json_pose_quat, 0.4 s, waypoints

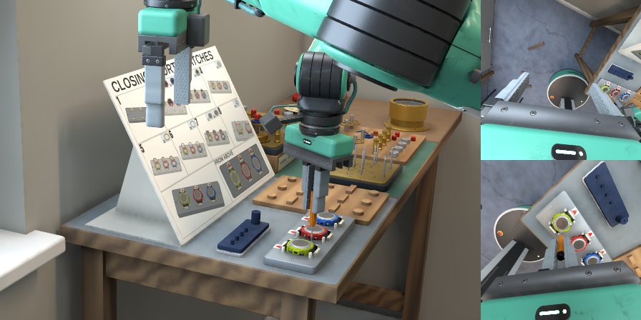R 465 -64 95, 0 0 -100, 76 -65 0, 11. L 629 217 309, 0 0 -100, 0 -100 0, 110. Base. Camera 373 1141 545, 17 -94 -30, -98 -19 4
{"right": {"position": [0.465, -0.064, 0.095], "rotation": [0.001, -0.908, -0.420, -0.001], "gripper": 0.011}, "left": {"position": [0.629, 0.217, 0.309], "rotation": [0.000, -1.000, 0.000, 0.001], "gripper": 0.110}, "base": [0.000, 0.000, 0.000]}

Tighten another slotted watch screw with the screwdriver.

{"right": {"position": [0.465, -0.064, 0.093], "rotation": [0.001, -0.908, -0.418, -0.001], "gripper": 0.000}, "left": {"rotation": [0.000, -1.000, 0.000, 0.000]}, "base": [0.001, 0.000, 0.000]}
